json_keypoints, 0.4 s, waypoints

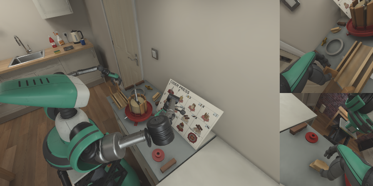R 465 -253 75, 0 -1 -100, -98 19 0, 44, tips 15 18 124, 24 76 125, 6 76 125, -10 40 66, -21 38 59. L 537 360 123, -1 0 -100, -83 56 1, 24, tips 15 -27 124, 24 -66 125, 6 -66 125, -10 -40 66, -22 -39 60. Base. Camera 59 -579 831, 48 60 -64, 72 -69 -11
{"right": {"points": [465.1, -252.2, 194.6, 496.0, -259.0, 74.6, 433.5, -246.6, 74.7], "thumb": [15.0, 17.7, 124.2], "index": [23.6, 76.5, 125.5], "middle": [6.4, 76.5, 125.4], "ring": [-10.1, 40.0, 65.7], "little": [-21.0, 38.5, 59.2]}, "left": {"points": [537.7, 360.4, 243.3, 518.4, 372.1, 123.4, 554.6, 347.5, 123.2], "thumb": [14.7, -27.4, 124.2], "index": [24.1, -66.0, 125.1], "middle": [6.3, -66.2, 125.2], "ring": [-9.5, -40.0, 65.7], "little": [-21.5, -39.4, 59.8]}, "base": [0.0, 0.0, 0.000]}

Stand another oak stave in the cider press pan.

{"right": {"points": [464.9, -252.5, 194.6, 495.8, -259.3, 74.6, 433.3, -247.0, 74.7], "thumb": [15.1, 17.3, 124.1], "index": [23.6, 76.6, 125.5], "middle": [6.4, 76.6, 125.4], "ring": [-10.1, 39.7, 65.0], "little": [-20.6, 38.6, 59.3]}, "left": {"points": [543.1, 366.4, 248.4, 526.1, 370.1, 128.5, 559.4, 362.1, 128.4], "thumb": [14.7, -32.4, 124.2], "index": [24.1, -62.0, 125.1], "middle": [6.3, -61.2, 125.2], "little": [-21.4, -39.4, 60.0]}, "base": [-0.1, -0.1, 0.000]}
